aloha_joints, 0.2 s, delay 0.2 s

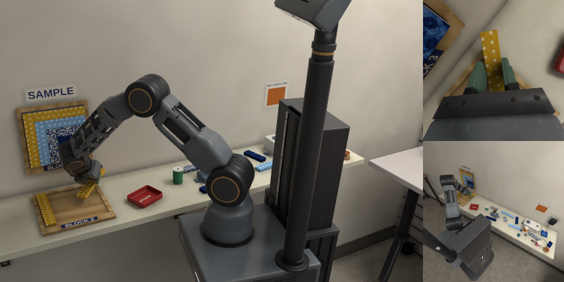R joints 35 43 95 -56 52 -56, 410 -391 950, -29 -59 -75, -88 47 -3, 30. Torso joints 545. Base. Camera 434 944 1697, -29 -86 -42, -95 30 4
[0.605, 0.742, 1.661, -0.982, 0.899, -0.970, 0.32, 0.545, 0.000, 0.000, 0.000]

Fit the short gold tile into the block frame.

[0.581, 0.939, 1.288, -0.765, 1.202, -0.761, 0.28, 0.545, 0.000, 0.000, 0.000]
